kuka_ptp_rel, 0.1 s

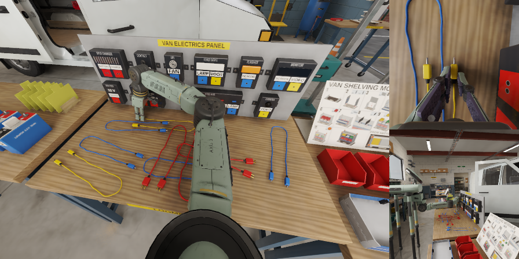R joints 3 92 -86 66 98 -82 -29, 777 386 25, -1 26 -97, 100 4 0, 13. Torso joints 599. Base. Head 8 46. Camera 236 12 530, 69 10 -72, 15 -99 0

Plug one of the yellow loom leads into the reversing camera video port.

PTP_REL {A1 -0.05, A2 0.43, A3 0.41, A4 -0.11, A5 0.20, A6 -0.54, A7 0.05}
GRIP(0.0)
